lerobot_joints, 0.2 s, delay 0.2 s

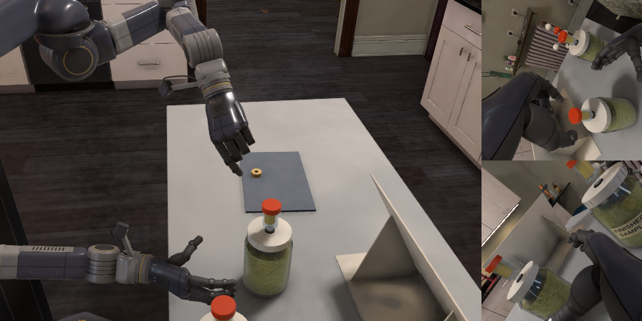R joints 32 -9 -62 83 53 20 29, 503 42 137, 64 77 -4, 77 -64 0, 96, tips 15 -26 115, 21 120 115, 4 121 116, -13 120 113, -28 114 95. L joints 58 99 -85 108 91 -50 -24, 507 149 322, 39 15 -91, -35 94 0, 32, tips 15 -14 125, 15 -79 126, 6 -43 74, -10 -40 66, -22 -40 59. Torso joints 645. Base. Camera 766 -584 856, -27 78 -57, 94 34 2
{"right_j1.pos": 32.3, "right_j2.pos": -8.8, "right_j3.pos": -61.6, "right_j4.pos": 82.6, "right_j5.pos": 53.3, "right_j6.pos": 19.8, "right_j7.pos": 29.5, "right_grip.pos": 100, "right_thumb_x.pos": 14.7, "right_thumb_y.pos": -26.1, "right_thumb_z.pos": 114.8, "right_index_x.pos": 21.1, "right_index_y.pos": 119.8, "right_index_z.pos": 115.4, "right_middle_x.pos": 3.6, "right_middle_y.pos": 120.7, "right_middle_z.pos": 116.4, "right_ring_x.pos": -12.8, "right_ring_y.pos": 120.4, "right_ring_z.pos": 112.8, "right_little_x.pos": -27.9, "right_little_y.pos": 114.4, "right_little_z.pos": 94.7, "left_j1.pos": 57.7, "left_j2.pos": 98.9, "left_j3.pos": -84.8, "left_j4.pos": 107.7, "left_j5.pos": 90.6, "left_j6.pos": -49.6, "left_j7.pos": -24.1, "left_grip.pos": 34, "left_thumb_x.pos": 14.7, "left_thumb_y.pos": -14.0, "left_thumb_z.pos": 124.7, "left_index_x.pos": 14.8, "left_index_y.pos": -79.2, "left_index_z.pos": 125.7, "left_middle_x.pos": 6.0, "left_middle_y.pos": -43.3, "left_middle_z.pos": 74.1, "left_ring_x.pos": -9.7, "left_ring_y.pos": -40.4, "left_ring_z.pos": 65.8, "left_little_x.pos": -21.6, "left_little_y.pos": -39.5, "left_little_z.pos": 59.3, "t1.pos": 645.4, "forward.pos": 0.0, "left.pos": 0.0, "turn_left.pos": 0.0}

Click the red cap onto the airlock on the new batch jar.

{"right_j1.pos": 32.4, "right_j2.pos": -8.8, "right_j3.pos": -61.6, "right_j4.pos": 82.6, "right_j5.pos": 53.4, "right_j6.pos": 19.8, "right_j7.pos": 29.4, "right_grip.pos": 100, "right_thumb_x.pos": 15.0, "right_thumb_y.pos": -26.1, "right_thumb_z.pos": 114.4, "right_index_x.pos": 21.3, "right_index_y.pos": 120.2, "right_index_z.pos": 115.1, "right_middle_x.pos": 3.7, "right_middle_y.pos": 120.7, "right_middle_z.pos": 116.3, "right_ring_x.pos": -12.9, "right_ring_y.pos": 120.5, "right_ring_z.pos": 112.6, "right_little_x.pos": -28.3, "right_little_y.pos": 116.8, "right_little_z.pos": 92.2, "left_j1.pos": 58.4, "left_j2.pos": 99.4, "left_j3.pos": -83.9, "left_j4.pos": 108.7, "left_j5.pos": 91.3, "left_j6.pos": -50.4, "left_j7.pos": -23.7, "left_grip.pos": 34, "left_thumb_x.pos": 14.6, "left_thumb_y.pos": -14.1, "left_thumb_z.pos": 124.8, "left_index_x.pos": 14.8, "left_index_y.pos": -79.1, "left_index_z.pos": 125.7, "left_middle_x.pos": 5.8, "left_middle_y.pos": -43.5, "left_middle_z.pos": 73.8, "left_ring_x.pos": -9.8, "left_ring_y.pos": -40.4, "left_ring_z.pos": 66.0, "left_little_x.pos": -21.0, "left_little_y.pos": -39.6, "left_little_z.pos": 58.5, "t1.pos": 645.4, "forward.pos": 0.1, "left.pos": 0.0, "turn_left.pos": 0.0}
